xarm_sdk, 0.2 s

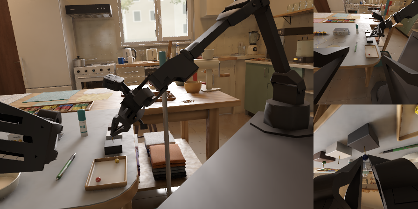R 442 -62 61, 68 23 -70, -43 90 -12, 11. L 258 232 198, 59 -73 -34, -80 -56 -21, 66. Camera -43 345 288, 60 -76 -24, -79 -61 -6
right.set_servo_cartesian([442.3, -62.4, 60.9, -170.4, 44.7, -147.8])
right.set_gripper_position(144)
left.set_servo_cartesian([258.2, 231.6, 197.8, -149.2, -66.4, -84.0])
left.set_gripper_position(850)

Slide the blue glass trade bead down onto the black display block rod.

right.set_servo_cartesian([442.1, -62.5, 59.8, -170.5, 44.5, -148.0])
right.set_gripper_position(105)
left.set_servo_cartesian([258.2, 231.6, 197.7, -149.1, -66.4, -84.0])
